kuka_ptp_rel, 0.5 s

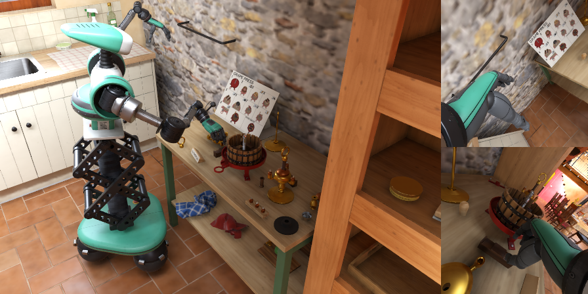R joints 67 30 -82 92 18 -109 123, 553 -188 824, 21 -18 -96, 40 -88 26, 24, tips 15 20 124, 15 74 126, 7 43 74, -10 40 66, -21 39 60. L joints -1 81 56 109 88 -102 12, 377 461 1192, 0 0 -100, -100 0 0, 96, tips 15 12 123, 21 -106 124, 4 -106 125, -13 -107 122, -28 -104 102. Torso joints 244. Base. Camera 40 -1794 1889, 25 80 -55, 95 -31 -1

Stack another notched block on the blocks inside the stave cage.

R: PTP_REL {A1 -3.95, A2 -2.14, A3 -1.21, A4 -5.57, A5 -2.90, A6 4.23, A7 2.41}
R: GRIP(23.9)
